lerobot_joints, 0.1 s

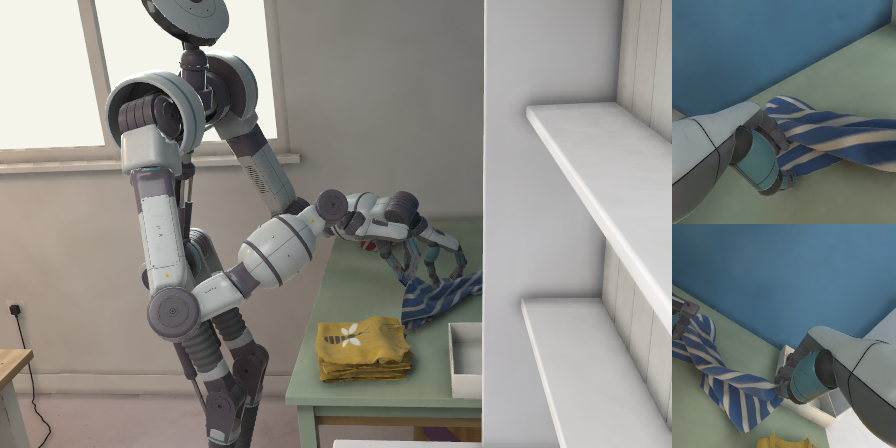R joints 25 33 -30 125 6 -71 38, 623 -134 960, 31 3 -95, 94 11 31, 0, tips 21 47 154, 31 62 155, 6 62 154. L joints 26 14 -22 100 -8 -81 46, 685 171 801, 2 1 -100, -92 -39 -2, 36, tips 21 -30 153, 30 -86 155, 5 -86 154. Torso joints 550. Base. Camera 907 -1690 1685, -26 90 -35, 96 26 -7
{"right_j1.pos": 25.2, "right_j2.pos": 33.2, "right_j3.pos": -30.2, "right_j4.pos": 125.4, "right_j5.pos": 5.8, "right_j6.pos": -71.3, "right_j7.pos": 38.3, "right_grip.pos": 0, "right_thumb_x.pos": 20.8, "right_thumb_y.pos": 47.3, "right_thumb_z.pos": 154.5, "right_index_x.pos": 31.4, "right_index_y.pos": 61.7, "right_index_z.pos": 154.7, "right_middle_x.pos": 5.9, "right_middle_y.pos": 62.2, "right_middle_z.pos": 154.4, "left_j1.pos": 25.9, "left_j2.pos": 14.0, "left_j3.pos": -22.1, "left_j4.pos": 99.6, "left_j5.pos": -8.5, "left_j6.pos": -81.0, "left_j7.pos": 45.9, "left_grip.pos": 30, "left_thumb_x.pos": 21.2, "left_thumb_y.pos": -30.0, "left_thumb_z.pos": 153.0, "left_index_x.pos": 30.2, "left_index_y.pos": -86.2, "left_index_z.pos": 154.6, "left_middle_x.pos": 5.4, "left_middle_y.pos": -85.9, "left_middle_z.pos": 154.0, "t1.pos": 550.1, "forward.pos": 0.0, "left.pos": 0.0, "turn_left.pos": 0.0}

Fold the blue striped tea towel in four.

{"right_j1.pos": 25.4, "right_j2.pos": 33.2, "right_j3.pos": -30.1, "right_j4.pos": 125.4, "right_j5.pos": 5.8, "right_j6.pos": -71.3, "right_j7.pos": 38.2, "right_grip.pos": 0, "right_thumb_x.pos": 25.7, "right_thumb_y.pos": 82.9, "right_thumb_z.pos": 138.8, "right_index_x.pos": 28.0, "right_index_y.pos": 39.7, "right_index_z.pos": 144.3, "right_middle_x.pos": 6.7, "right_middle_y.pos": 52.7, "right_middle_z.pos": 149.1, "left_j1.pos": 25.8, "left_j2.pos": 13.9, "left_j3.pos": -22.1, "left_j4.pos": 99.3, "left_j5.pos": -8.5, "left_j6.pos": -80.7, "left_j7.pos": 46.0, "left_grip.pos": 29, "left_thumb_x.pos": 21.1, "left_thumb_y.pos": -31.2, "left_thumb_z.pos": 152.9, "left_index_x.pos": 30.2, "left_index_y.pos": -84.2, "left_index_z.pos": 154.6, "left_middle_x.pos": 5.5, "left_middle_y.pos": -85.5, "left_middle_z.pos": 154.2, "t1.pos": 549.6, "forward.pos": 0.0, "left.pos": 0.0, "turn_left.pos": 0.0}
